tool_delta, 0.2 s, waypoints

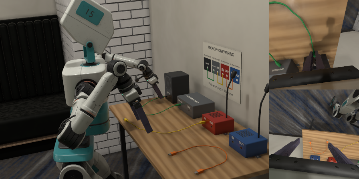R -5 557 1273, 33 94 10, -27 0 96, 128. L 120 780 2218, 41 90 14, -31 0 95, 12. Base. Camera 1609, -2 31 95, 100 7 0

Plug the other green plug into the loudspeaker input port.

R500500500 L494500503500500500488 B500500500
